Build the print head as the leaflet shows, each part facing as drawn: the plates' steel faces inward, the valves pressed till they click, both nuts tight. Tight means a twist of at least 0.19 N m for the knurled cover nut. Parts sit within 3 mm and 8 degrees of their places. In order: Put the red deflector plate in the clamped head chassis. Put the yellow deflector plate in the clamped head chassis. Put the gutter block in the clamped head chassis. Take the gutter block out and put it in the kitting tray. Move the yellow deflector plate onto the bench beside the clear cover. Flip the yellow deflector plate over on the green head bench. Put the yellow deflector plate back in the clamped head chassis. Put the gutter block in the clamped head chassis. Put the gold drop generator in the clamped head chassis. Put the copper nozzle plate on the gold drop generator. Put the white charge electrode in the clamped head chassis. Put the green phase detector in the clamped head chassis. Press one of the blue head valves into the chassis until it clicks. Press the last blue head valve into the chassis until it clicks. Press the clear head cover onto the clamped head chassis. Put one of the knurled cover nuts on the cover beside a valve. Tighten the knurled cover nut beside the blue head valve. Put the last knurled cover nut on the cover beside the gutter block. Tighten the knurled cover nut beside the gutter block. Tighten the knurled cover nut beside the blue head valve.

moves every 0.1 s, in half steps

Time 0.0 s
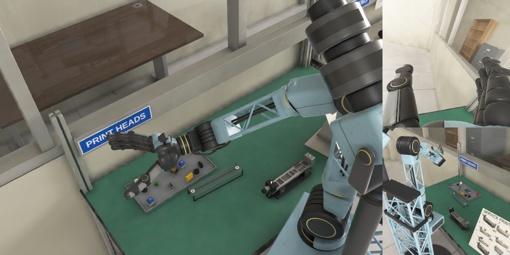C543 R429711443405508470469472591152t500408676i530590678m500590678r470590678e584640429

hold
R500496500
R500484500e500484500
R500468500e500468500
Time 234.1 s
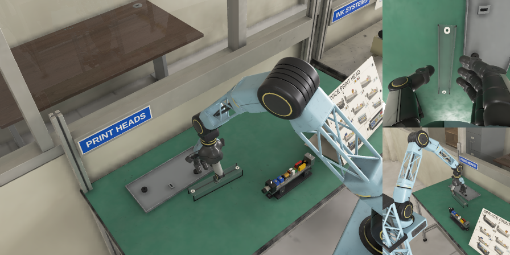C543 R493796503499600502450498587055t500460676i530538678m500538678r470538678e544643437

R501560498
R500548500
R500536500
R500526500t500501500i500498500m500498500r500498500
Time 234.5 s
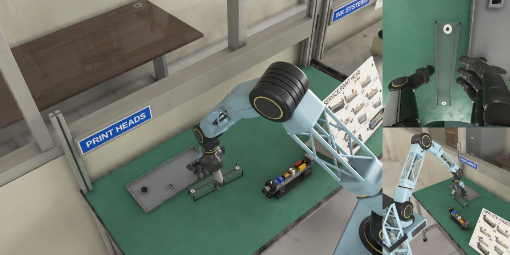C543 R493805503499600502450498587055t500460676i530538678m500538678r470538678e540648441

R501516498t500505500i500495500m500495500r500495500
Rt500508500
R500502500t500504500i500495500m500495500r500495500
R500500500t500504500i500495500m500495500r500495500
Rt500499500i500499500m500500501r500499500
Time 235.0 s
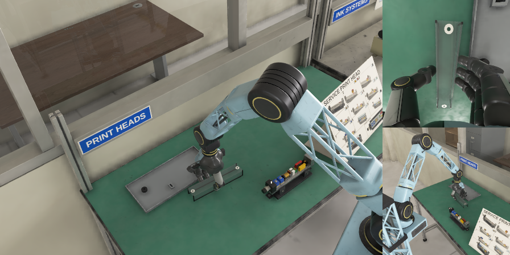C543 R493807503499600503450497587045t500464676i530532678m500532678r470532678e539649441

Rt500507498i500498499m500498499r500498499
Rt500515496i500494498m500494498r500494498
Rt500521494i500491498m500490497r500491498
Rt500519495i500491498r500491498
Ri500490498m500490498r500490498
hold
R500498500
R500492500
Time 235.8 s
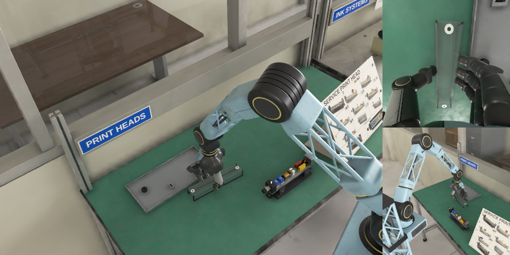C543 R493807503499600503450497586042t500467675i530532678m500532678r470532678e539649441

R500484500
R500472500
R500464500
R500472500
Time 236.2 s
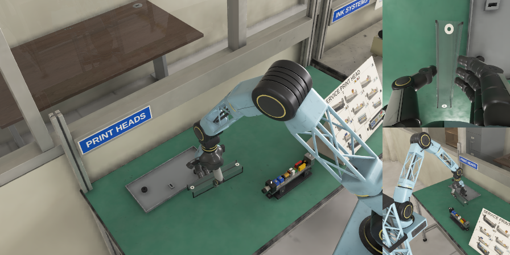C543 R493801503499600503450497586042t500467675i530532678m500532678r470532678e541647440

hold
hold
hold
R521472500501498503500
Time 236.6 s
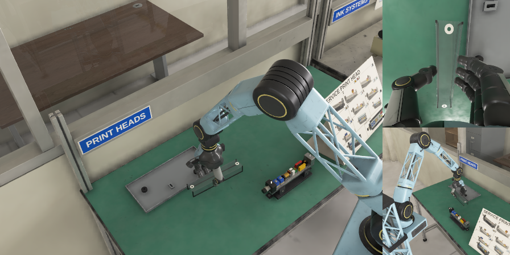C543 R493800503499600503450497586042t500467675i530532678m500532678r470532678e542646439

R542446498503496504500e544456476
R573440496509496509500e568438466
R592452493515496515500e591430474
R611462496516498517500e609428483
